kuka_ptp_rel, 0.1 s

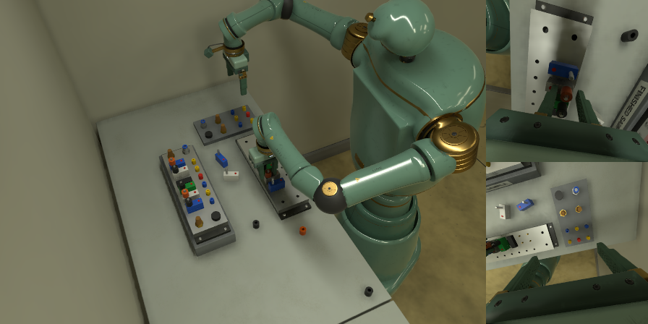R joints 106 67 -85 106 139 -124 76, 463 -361 1032, 0 0 -100, 11 -99 0, 110. L joints 81 2 -83 83 110 -115 35, 453 -58 879, 0 0 -100, 99 11 0, 36. Torso joints 291. Camera 722 759 1920, -15 -64 -75, -96 28 -5

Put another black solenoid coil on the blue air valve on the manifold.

L: PTP_REL {A1 0.43, A2 0.00, A3 0.05, A4 0.10, A5 0.55, A6 -0.23, A7 0.23}
